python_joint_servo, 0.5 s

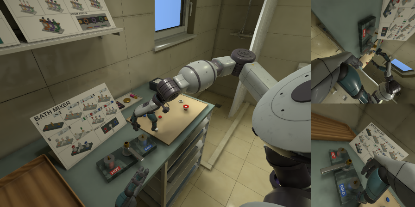R joints 145 44 -103 120 73 -58 50, 694 -29 939, 1 -3 -100, 84 55 -1, 62, tips 21 15 154, 33 101 155, 9 95 153. L joints 26 28 21 137 108 -71 114, 503 178 972, 7 -85 52, -45 44 78, 119, tips 21 14 152, 30 -130 154, 6 -130 154. Torso joints 287. Base. Camera 236 388 1504, 56 -61 -56, -75 -67 -1
right.servo_j([2.527, 0.762, -1.804, 2.090, 1.282, -1.013, 0.870])
right.gripper.move(0.062)
right.move_thumb(0.021, 0.015, 0.154)
right.move_index(0.033, 0.101, 0.155)
right.move_middle(0.009, 0.095, 0.153)
left.servo_j([0.459, 0.486, 0.366, 2.388, 1.892, -1.234, 1.992])
left.gripper.move(0.119)
left.move_thumb(0.021, 0.014, 0.152)
left.move_index(0.030, -0.130, 0.154)
left.move_middle(0.006, -0.130, 0.154)
torso.move(0.287)
base.move(0.000, 0.000, 0.000)

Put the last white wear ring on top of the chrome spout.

right.gripper.move(0.085)
right.move_thumb(0.022, -0.013, 0.152)
right.move_index(0.023, 0.129, 0.153)
right.move_middle(0.008, 0.054, 0.095)
